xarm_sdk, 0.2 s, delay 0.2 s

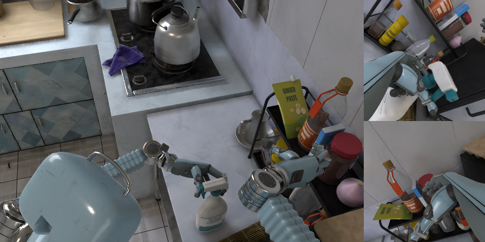R 499 -351 507, 78 46 -43, 43 -89 -16, 108, tips 16 23 126, 25 155 127, 7 155 127, -11 156 122, -28 156 103. L 460 -163 230, -80 -60 -7, -60 77 21, 74, tips 16 -34 126, 26 -125 128, 6 -123 127, -9 -63 72, -20 -61 63. Camera -143 -274 1236, 63 23 -74, 37 -93 2
right.set_servo_cartesian([498.6, -350.7, 506.6, -159.5, -63.0, 7.5])
right.set_gripper_position(850)
right.move_thumb(16.1, 22.8, 126.3)
right.move_index(24.9, 155.3, 127.3)
right.move_middle(6.5, 155.1, 127.3)
right.move_ring(-11.4, 155.8, 122.5)
right.move_little(-28.0, 155.9, 103.0)
left.set_servo_cartesian([459.6, -162.7, 230.2, 107.5, -77.2, -70.0])
left.set_gripper_position(582)
left.move_thumb(16.4, -33.7, 126.4)
left.move_index(25.7, -125.0, 127.6)
left.move_middle(6.4, -123.4, 127.4)
left.move_ring(-9.1, -63.2, 72.1)
left.move_little(-20.4, -60.6, 62.7)

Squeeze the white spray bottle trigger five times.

right.set_servo_cartesian([498.7, -350.8, 506.5, -159.5, -62.9, 7.5])
left.set_servo_cartesian([460.7, -163.8, 229.7, 110.0, -78.2, -72.2])
left.set_gripper_position(546)
left.move_thumb(16.5, -32.9, 126.1)
left.move_index(25.7, -116.7, 127.6)
left.move_middle(6.4, -122.6, 127.5)
left.move_ring(-9.2, -63.4, 72.0)
left.move_little(-19.8, -60.4, 62.9)
